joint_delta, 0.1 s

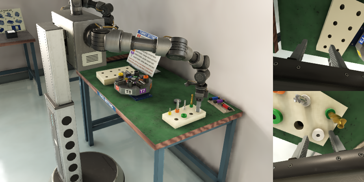R joints 86 43 -124 62 -56 14 -14, 572 -491 63, 0 0 -100, 79 62 0, 53. L joints 114 57 -122 118 -74 6 -34, 440 399 232, 0 0 -100, -3 -100 0, 58. Torso joints 815. Base. Camera -513 -1501 889, 48 75 -45, 84 -54 0

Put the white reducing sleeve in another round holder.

R485495501488511499497500 L500501500501500500500500 B500500500
